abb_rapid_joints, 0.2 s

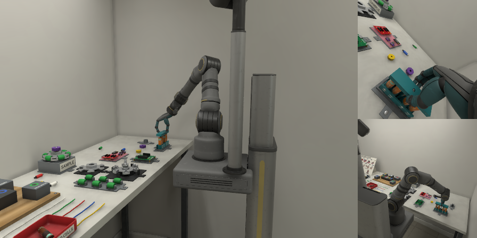R joints 90 21 37 113 32 35 -79, 361 -296 93, -2 4 -100, 100 -4 -2, 25, tips 13 19 104, 20 56 105, 6 56 105. Torso joints 493. Base. Camera -117 1267 436, 24 -96 -16, -97 -24 0
MoveAbsJ [90.4,20.6,36.9,112.5,32.2,35.2,-78.6], vmax, fine, tool0;
g_MoveTo 24.8;
Set_thumb [13.4,18.7,104.4];
Set_index [20.1,56.3,105.4];
Set_middle [5.5,55.9,105.2];
Set_torso [492.6];
Set_base [0.0,0.0,0.0];

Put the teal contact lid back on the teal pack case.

MoveAbsJ [90.2,21.7,36.8,112.7,32.1,34.2,-79.2], vmax, fine, tool0;
g_MoveTo 9.8;
Set_thumb [13.9,35.7,99.8];
Set_index [19.0,48.6,103.4];
Set_middle [4.6,48.4,102.5];
Set_base [0.0,-0.1,0.0];
